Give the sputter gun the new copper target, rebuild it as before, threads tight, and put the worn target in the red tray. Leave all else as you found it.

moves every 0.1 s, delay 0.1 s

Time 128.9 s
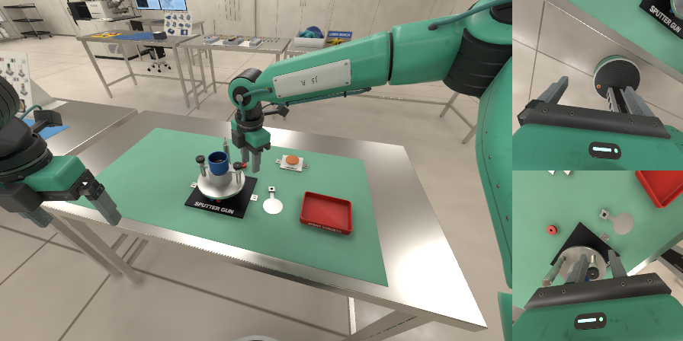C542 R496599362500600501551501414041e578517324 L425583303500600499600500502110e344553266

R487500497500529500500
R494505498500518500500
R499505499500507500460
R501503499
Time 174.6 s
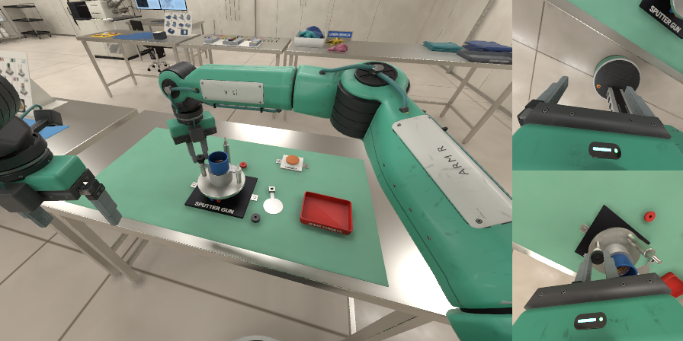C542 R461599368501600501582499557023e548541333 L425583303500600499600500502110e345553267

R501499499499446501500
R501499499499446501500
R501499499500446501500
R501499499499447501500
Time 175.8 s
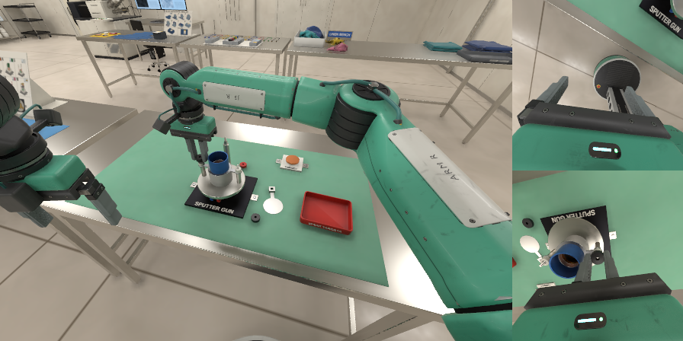C542 R461598368500600499401500517023e549548335 L425583303500600499600500502110e345553267

R501496499500446501500
R501497499500446500500
R501499499500450500500
R501499499500468500500
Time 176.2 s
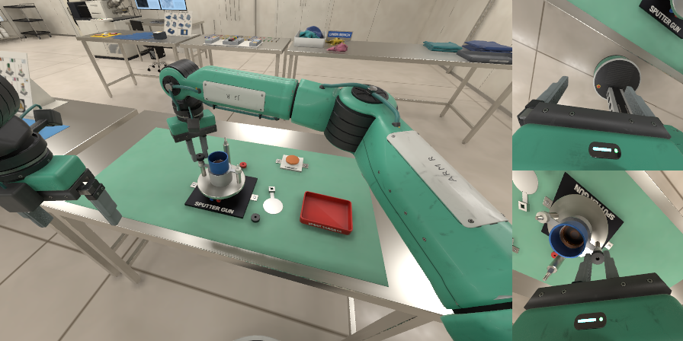C542 R461598368500600499419500442023e549549335 L425583303500600499600500502110e345553267

R501499499500488500500
hold
hold
R501490498500502500500
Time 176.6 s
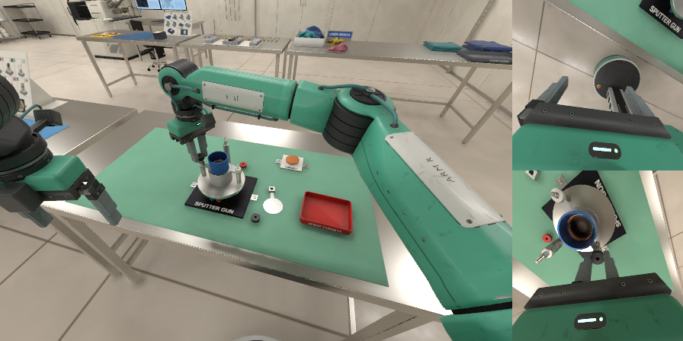C542 R461598368501600499438500421023e548550335 L425583303500600499600500502110e345553267

R502480496500504500500
R506476484501511500500
R511481471501517501500
R516494461500521501500
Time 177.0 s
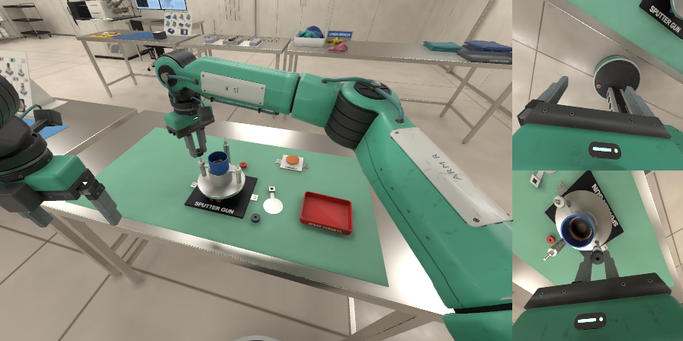C542 R463590364500600500430500429023e553545335 L425583303500600499600500502110e345553267

R518508456500521500500
R517521456500521500500e524503502
R515529459499521500500e520507502
R514535463499522500500e514514503
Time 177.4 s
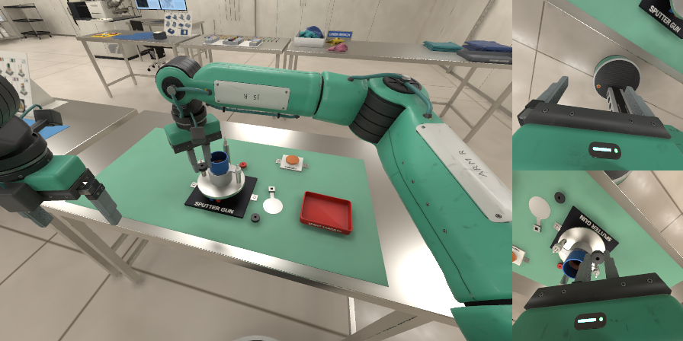C542 R468593349499600501413500450023e561545335 L425582303500600499600500502110e344553267

R512540468499522500500e510517503
R510543475499521500500e507520503
R508545481500521500500
R505541487500521500500
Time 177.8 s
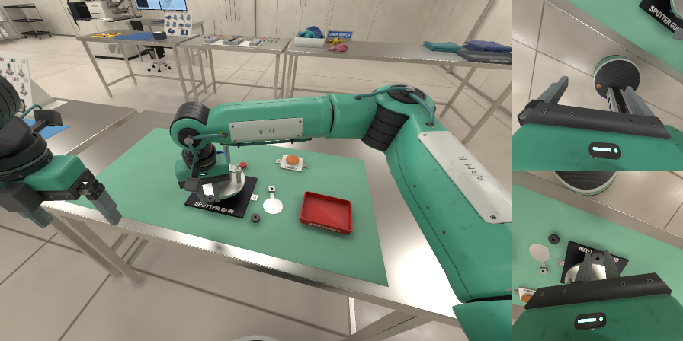C542 R473610336500600500402500480023e566551337 L425583303500600499600500502110e344553267

R503534492500520500500
R502525496500518500500
R501518498500515500500
R501511499500508500500
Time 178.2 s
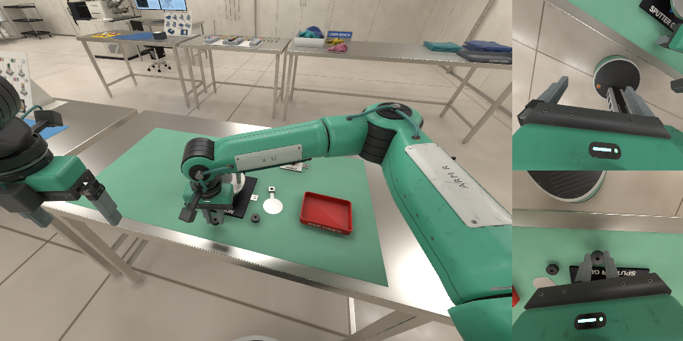C542 R474627332500600500401500512023e566560337 L425583303500600499600500502110e344553267

R501506499
hold
R501501499
R501501499500500500500
hold
R501499499
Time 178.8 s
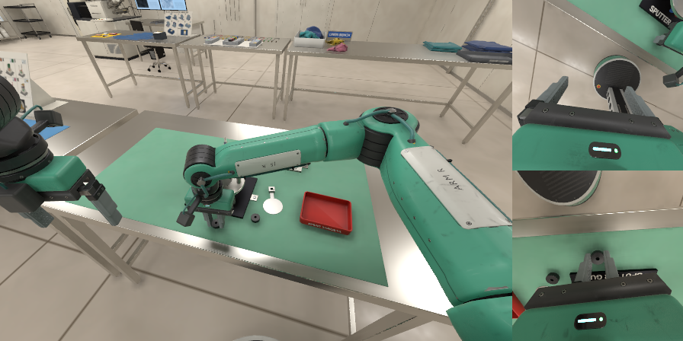C542 R474629332500600500401500516023e566561337 L425583304500600499600500502110e344553267

hold
hold
hold
R501499499500500500511
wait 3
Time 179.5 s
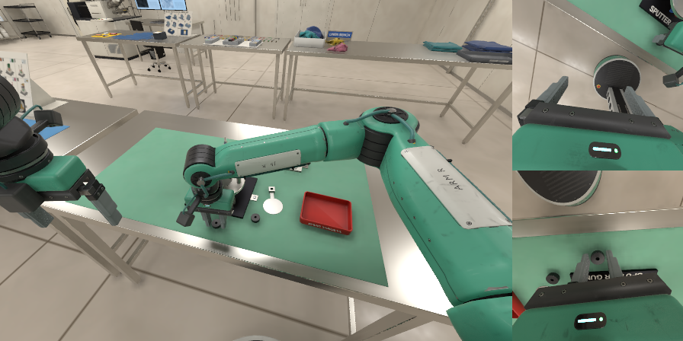C542 R474629332500600500401500516034e566561337 L425583303500600499600500502110e344553267

hold
R501491499500502500500
R501480500500506500493
R499466506500523500500
R496456513500541500500
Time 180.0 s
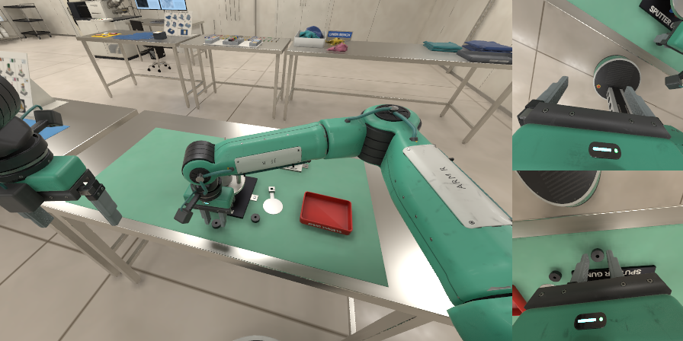C542 R474625332500600500402500520028e566559337 L425583303500600499600500502110e344553267

R493451520501551500500
R491452525501554500500
R490454529500555500500
R489455532500554500500
